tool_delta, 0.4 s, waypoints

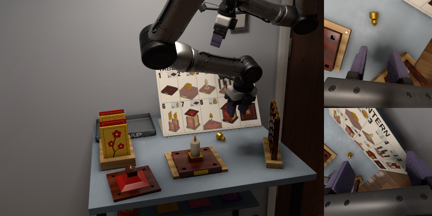R 213 224 1298, -25 94 24, 35 -14 92, 94. L 242 445 1074, -13 94 30, 92 0 38, 39. Base. Camera 593, -2 36 93, 100 6 0

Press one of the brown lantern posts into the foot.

R500500500 L449519423489498531500 B500500500
